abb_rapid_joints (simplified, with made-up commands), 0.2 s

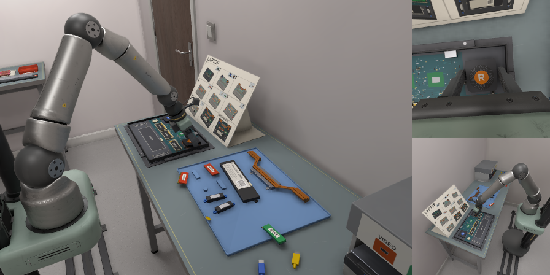R joints -44 37 -20 109 6 18 24, 550 237 27, 35 1 -94, 1 -100 0, 65. Torso joints 516. Base. Camera 166 -793 648, 35 80 -49, 90 -43 -5
MoveAbsJ [-44.3,36.7,-19.8,108.9,6.0,17.8,24.1], v10, fine, tool0;
g_MoveTo 64.7;
Set_torso [515.6];
Set_base [0.0,0.0,0.0];

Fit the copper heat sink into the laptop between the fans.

MoveAbsJ [-43.6,34.4,-19.9,108.9,5.4,19.8,23.1], v150, fine, tool0;
g_MoveTo 51.7;
Set_base [0.0,-0.1,0.0];
